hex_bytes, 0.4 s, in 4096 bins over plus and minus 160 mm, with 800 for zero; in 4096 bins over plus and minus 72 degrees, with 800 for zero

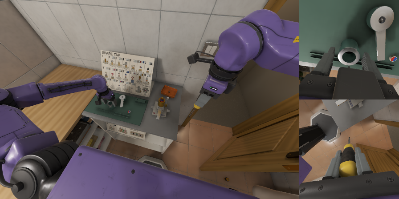R 194 304 215, 0 100 0, 55 0 83, 30. L -283 601 396, 0 100 -1, 97 0 -26, 66. Base. Head 14 54. Camera 661, 0 81 58, 100 0 0

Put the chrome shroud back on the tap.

800800800800800800C897FE8078248058067FF9BC800800800800800
